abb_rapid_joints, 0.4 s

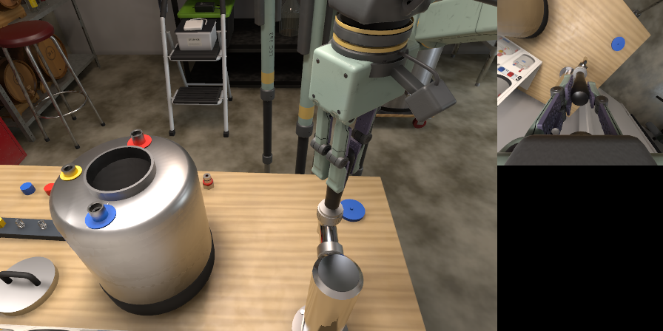R joints 8 114 75 81 68 107 -101, 543 -422 284, 0 0 -100, -10 100 0, 25. Torso joints 618. Base. Camera 744 -640 553, -66 31 -69, 46 89 -4
MoveAbsJ [8.2,113.8,75.0,80.8,67.7,107.2,-101.3], vmax, fine, tool0;
g_MoveTo 25.1;
Set_torso [617.6];
Set_base [0.0,0.0,0.0];

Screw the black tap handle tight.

MoveAbsJ [9.3,110.5,71.4,80.9,71.4,110.4,-51.8], vmax, fine, tool0;
g_MoveTo 17.5;
Set_base [-0.1,0.0,0.0];
